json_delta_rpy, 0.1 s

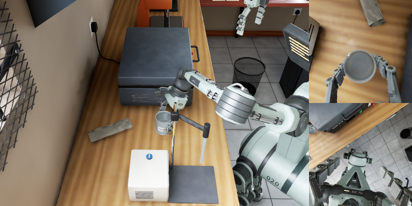R 407 11 326, 0 0 -100, 0 -100 0, 116. L 467 435 36, 14 35 -93, 92 -38 0, 76. Camera -119 1032 932, 53 -50 -68, -69 -72 -1

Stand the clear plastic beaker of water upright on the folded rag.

{}
